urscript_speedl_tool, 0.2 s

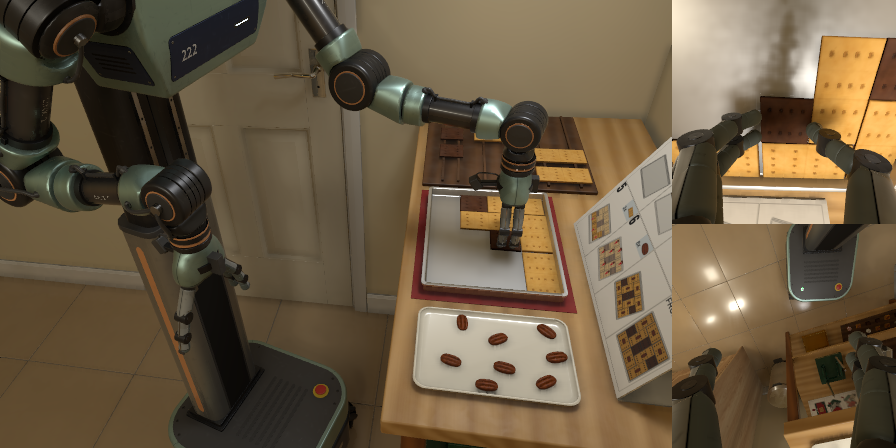R -238 631 582, 0 100 0, 44 0 90, 126, tips 0 -75 146, 12 74 147, -12 74 147. L 299 694 820, 1 100 0, 20 0 98, 46, tips 0 32 145, 12 -31 147, -12 -31 147. Base. Camera 728, -4 62 78, 100 6 0

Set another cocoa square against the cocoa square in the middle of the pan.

speedl(in_tool([0.000, 0.000, 0.000, 0.00, 0.00, 0.00]), a=5) # right
rq_move(0) # right
set_thumb([0.000, 0.000, 0.000]) # right
set_index([0.000, 0.000, 0.000]) # right
set_middle([0.000, 0.000, 0.000]) # right
speedl(in_tool([0.005, 0.017, -0.049, 0.00, 0.00, 0.00]), a=5) # left
rq_move(162) # left
set_thumb([0.000, 0.000, 0.000]) # left
set_index([0.000, 0.000, 0.000]) # left
set_middle([0.000, 0.000, 0.000]) # left
set_base([0.000, 0.000, 0.00])
